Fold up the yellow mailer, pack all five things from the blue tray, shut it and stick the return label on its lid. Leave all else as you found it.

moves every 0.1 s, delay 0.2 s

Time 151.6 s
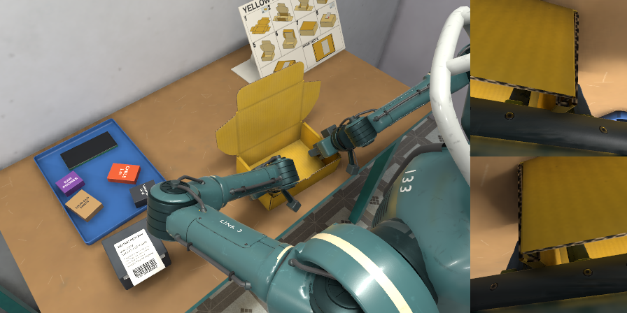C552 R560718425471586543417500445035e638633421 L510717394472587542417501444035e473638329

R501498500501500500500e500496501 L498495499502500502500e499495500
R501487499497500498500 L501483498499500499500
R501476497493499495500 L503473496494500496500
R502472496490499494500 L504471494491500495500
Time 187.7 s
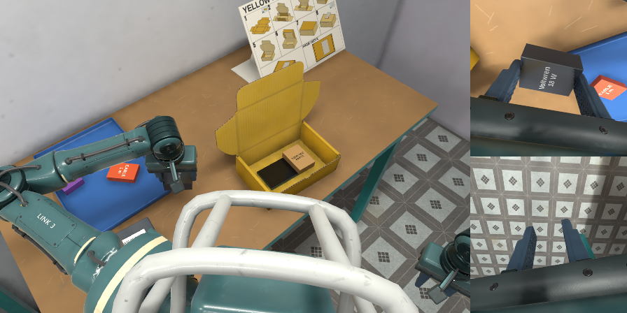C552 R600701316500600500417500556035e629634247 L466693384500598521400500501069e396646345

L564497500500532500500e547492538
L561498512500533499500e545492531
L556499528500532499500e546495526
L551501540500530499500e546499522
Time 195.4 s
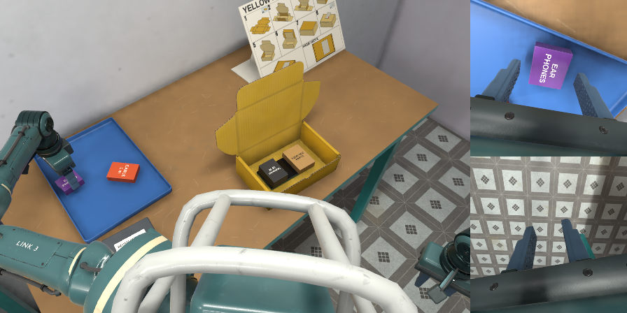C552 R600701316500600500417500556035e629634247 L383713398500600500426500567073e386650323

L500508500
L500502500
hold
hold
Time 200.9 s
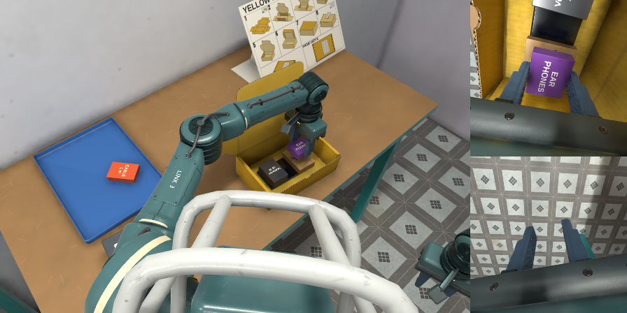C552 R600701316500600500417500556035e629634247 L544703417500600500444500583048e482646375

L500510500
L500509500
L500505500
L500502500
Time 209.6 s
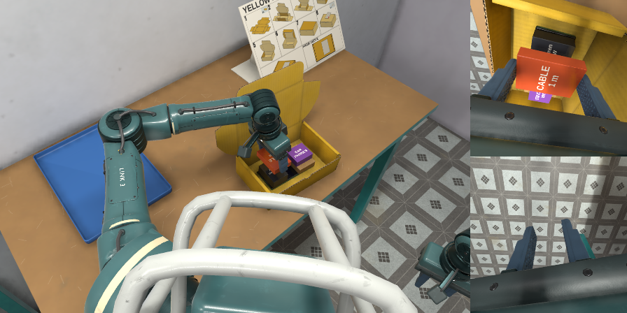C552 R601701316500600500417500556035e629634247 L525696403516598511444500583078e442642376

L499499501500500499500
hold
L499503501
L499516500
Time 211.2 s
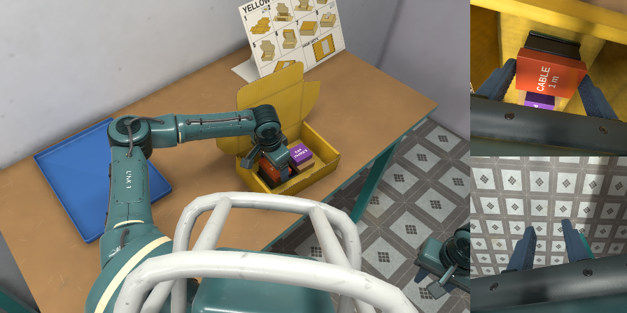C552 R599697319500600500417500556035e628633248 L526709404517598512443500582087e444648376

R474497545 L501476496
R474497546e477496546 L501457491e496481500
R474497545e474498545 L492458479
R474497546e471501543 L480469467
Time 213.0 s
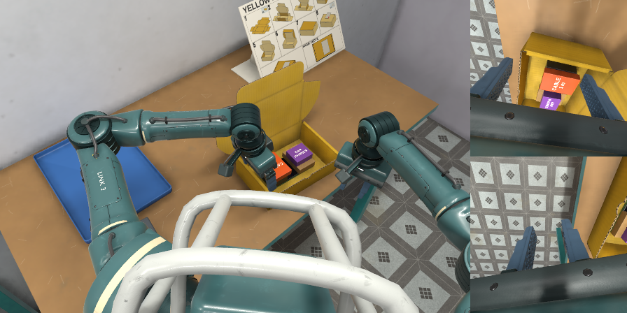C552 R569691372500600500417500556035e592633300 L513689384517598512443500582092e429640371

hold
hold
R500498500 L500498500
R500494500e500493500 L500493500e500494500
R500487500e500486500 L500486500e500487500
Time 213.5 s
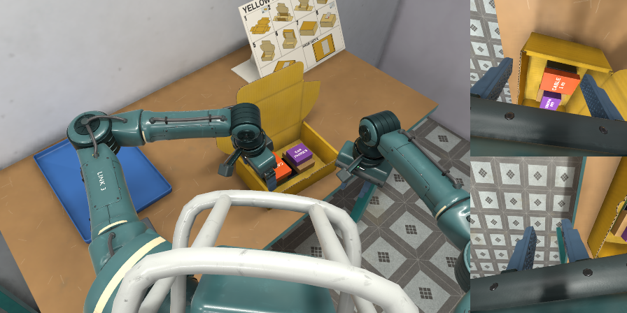C552 R569691372500600500417500556035e592633300 L513689384517598512443500582092e429640371

R500480499e500481500 L500481500e500481500
R500475499e500479500 L500476500e500480500
R500477500e500479500 L500477500e500480500
R500479501e500479500 L500479500e500479500
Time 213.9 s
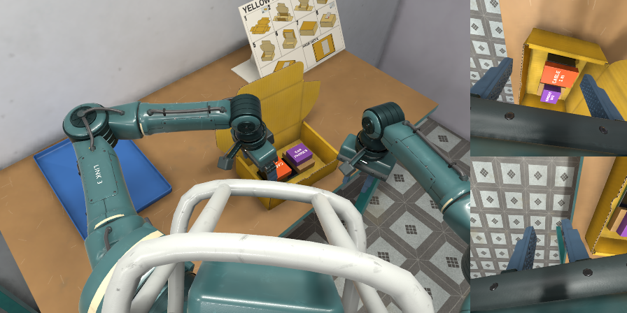C552 R569684372500600500417500556035e592627300 L513682384517598512443500582092e429635371

R500479500e500479500 L500479500e500479500
R500479500e500479500 L500479500e500479500
R500479500e500479500 L500479500e500479500
R500479500e500479500 L500479500e500479500
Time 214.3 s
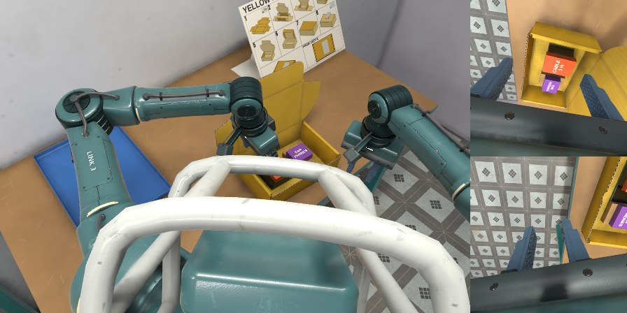C552 R569674372500600501417500556035e592618300 L513672384517598512443500582092e429626371

R500480500e500480500 L500480500e500479500
R500480500e500480500 L500480500e500479500
R500481500e500480500 L500481500e500480500
R500485500e500482500 L500485500e500482500
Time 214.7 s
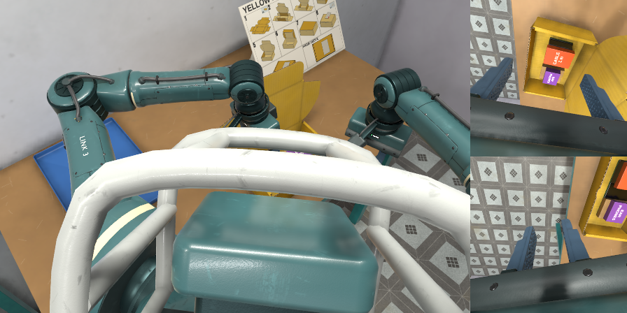C552 R569664372500600500417500556035e592608300 L513662384517598512443500582092e429616371

R500491500e500487500 L500491500e500486500
hold
hold
hold
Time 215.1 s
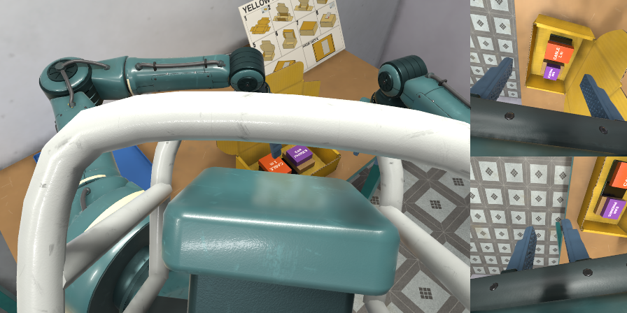C552 R569659372500600501417500556035e592601300 L513657384517598512443500582092e429608371

hold
hold
B501498502
B502496506
B503493511
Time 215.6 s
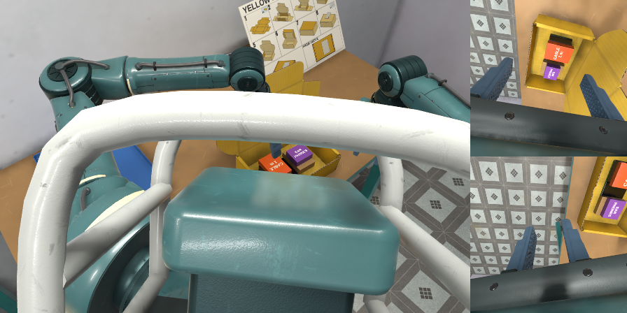C552 R569659372500600500417500556035e592601300 L513657384517598512443500582092e429608371

B504491516
B505488521
B506485526
B507482530
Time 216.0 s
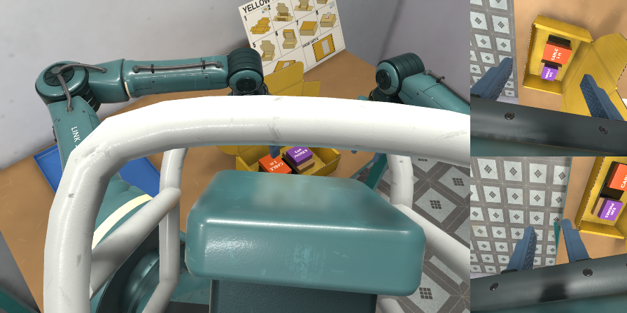C552 R568659374500600501415500553035e593601302 L512657384517598512440500580092e429608369

B508480534
B510478537
B511475541
B512473546
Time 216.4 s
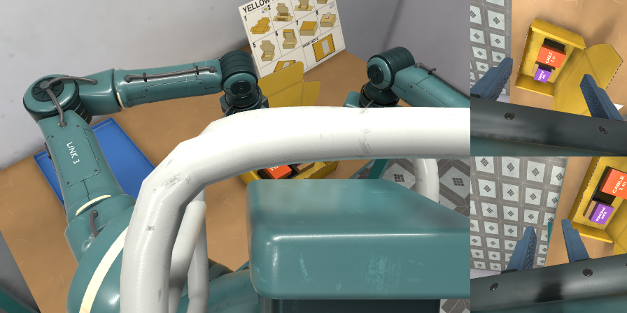C552 R565659378500600501410500544035e597601309 L508657383515598514433500574092e427608360

B512472548
B513470551
L500500500 B514468554
R500500500 B515467557
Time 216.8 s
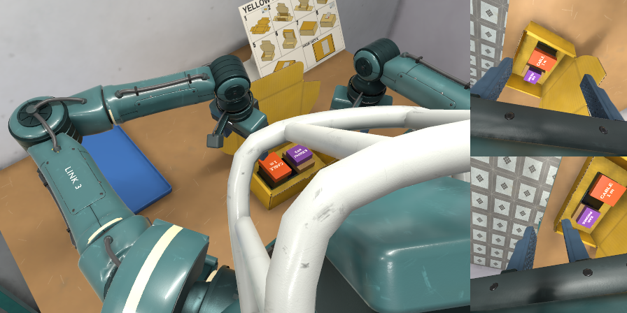C552 R560659384500600501405500531035e601601320 L503657380513598516423500563092e426608347

B516466558
B517464561
B517463562
B517463563
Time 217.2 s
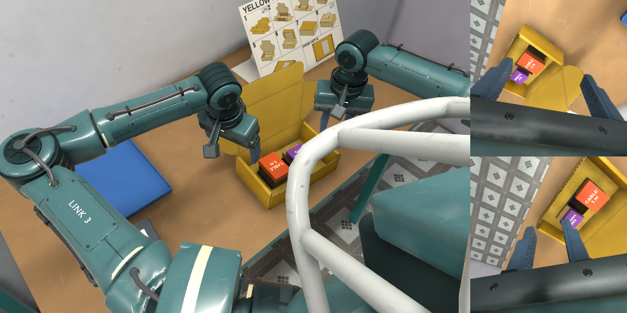C552 R553659390500600501401500513035e605601334 L498657377510598518413500549092e427608330

B517463564
B517463565
B517462565
B517462564
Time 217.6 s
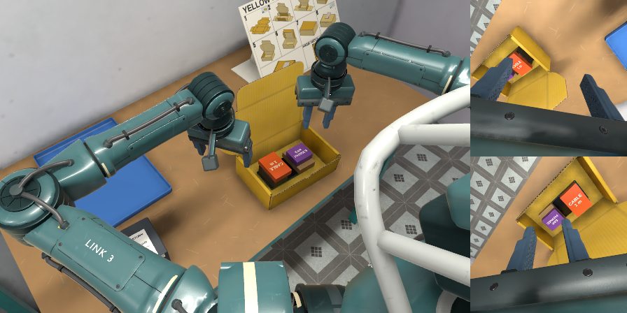C552 R544659395500600501400500493035e606601350 L492657371506598520405500530092e433608312

B517463564
B517463563
B517464561
B516465560
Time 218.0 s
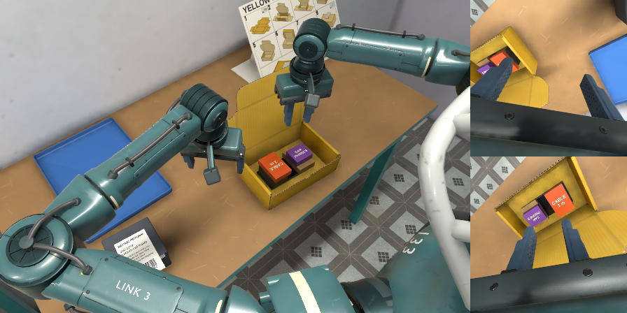C552 R533659398500600501404500474035e603601367 L488657365502598521401500511092e441608295

B515466558
B515468555
B514469553
B513471550
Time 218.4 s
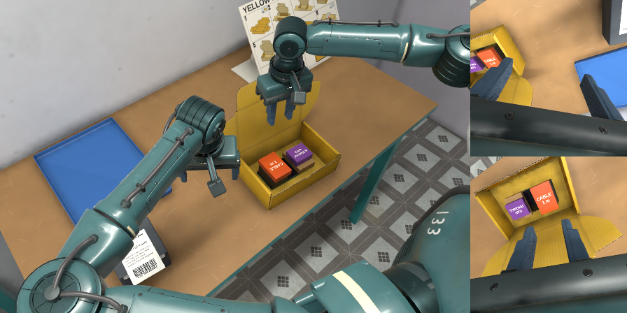C552 R524659400500600501410500457035e598601382 L485657358498598521400500492092e452608281

B512472547
B511474543
B510477539
B509480534
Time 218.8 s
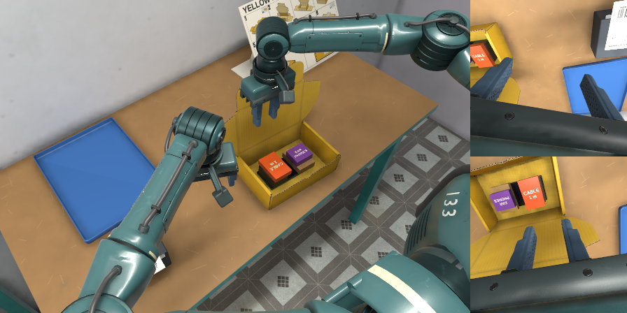C552 R516659399500600501418500443035e591601393 L484657353495598520403500477092e463608271

B508482531
B507484527
B505487522
B504490517
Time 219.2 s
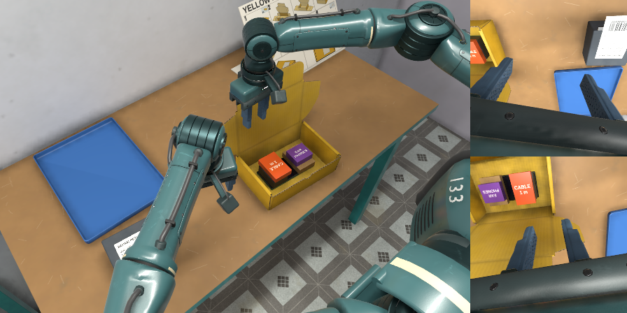C552 R510659399500600501424500435035e586601401 L483657349493598520405500467092e472608265

B503492513
B502495508
hold
hold
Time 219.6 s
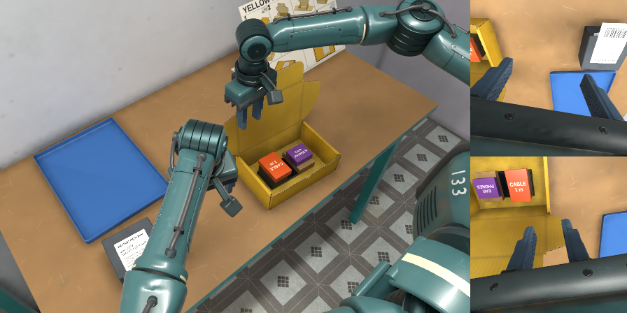C552 R507659398500600500427500431035e583601404 L483657347492598519407500463092e477608262

hold
R521500511500487501505 L503501516499512500460
R542500522499475502500 L505502532498524500460
R551500527498471503500 L508502539497528499460
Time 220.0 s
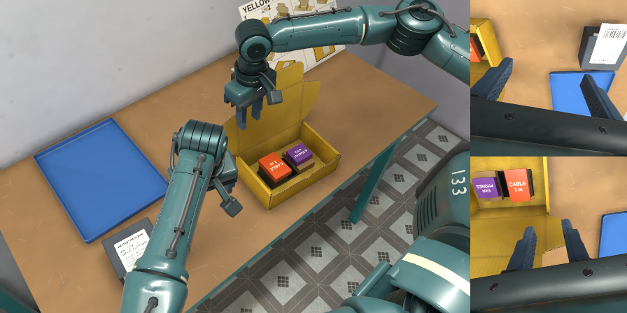C552 R508659398500600501429500429035e582601405 L483657347493598519406500465092e477608262

R551500526499470502500e553498532 L507502538497528499461
R549499523499470502500e551498525 L505503536498527500500
R549499523499470502500 L505503536498527500500
R550500525499470502500 L507502537498528500500
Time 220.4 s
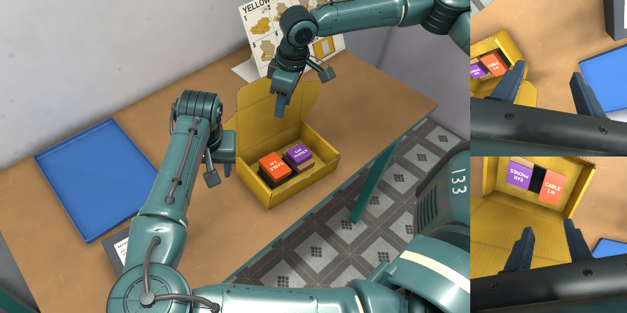C552 R530659410496600498466496406040e604600421 L486658364502599516400501507057e476608279

R551501526499470501500 L507503537498528500500
R550500525499470501500 L506503537498528500500
R549500524499470501500e548505504 L505502536498528500500e518499544
R546501525499470502500e544505500 L505503537498528500500e521499545
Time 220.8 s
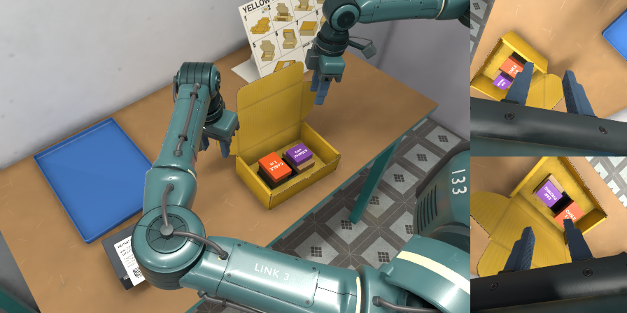C552 R552659421494600493512494401040e627603429 L489659380509599509412503548040e479609298

R538501526499472502500e532507499 L505504537498526500500
R516504528499482500500e509506500 L501507535499518500500
R494506531500493500500e489502501 L497509534500511500500
R481508532500497500500 L495509529500507501500
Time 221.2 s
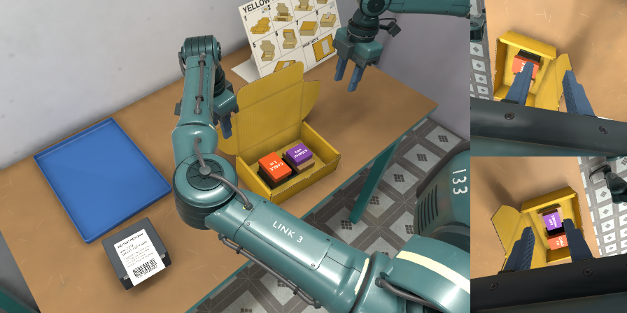C552 R570659432494599489552493415040e647606429 L491660397513599501438507578040e489610319

R471511534 L497505517
R466513531
R477508518
R492502505
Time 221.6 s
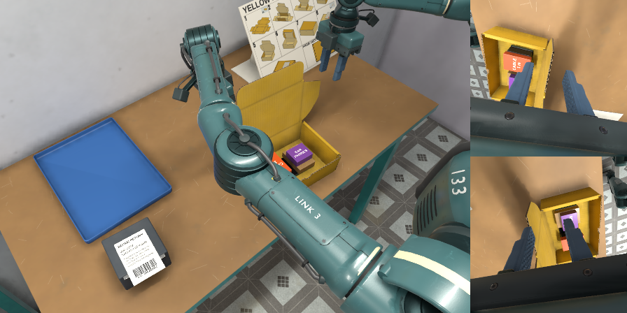C552 R560664447495599487556492417040e637608430 L490663407513599500445507583040e502612334

hold
R500500500
R499503500 L500503500
R499514499 L501514499
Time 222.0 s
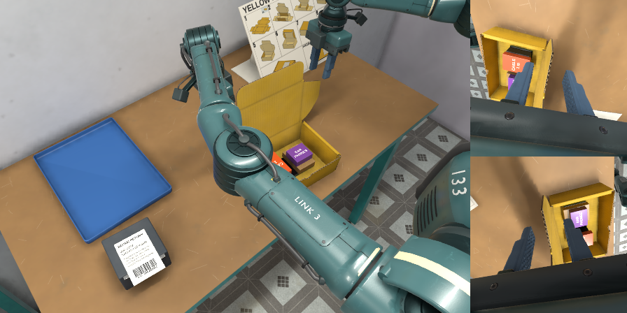C552 R556665449495599488556493417040e629609430 L490663407513599500445507583040e502612334

R500524499500501499500 L504524498499500499500
R501528499 L505528498
R500525499e499507500 L504525498499500500500
R500515499 L502515498
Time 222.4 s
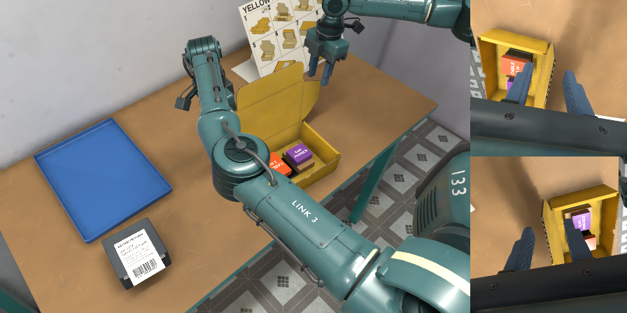C552 R556672449496599488555492417040e629612430 L491670406513599499445508583040e501615333

hold
L500500500
hold
R500500500500500500460 L500500500500500500460
hold
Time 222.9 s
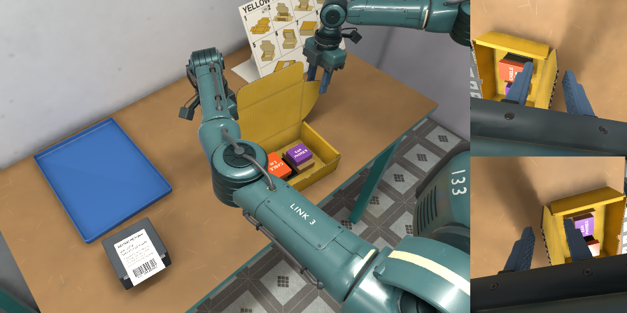C552 R556677449496599488555493417040e629614430 L492676406513599499445508583040e501619333

hold
hold
hold
hold
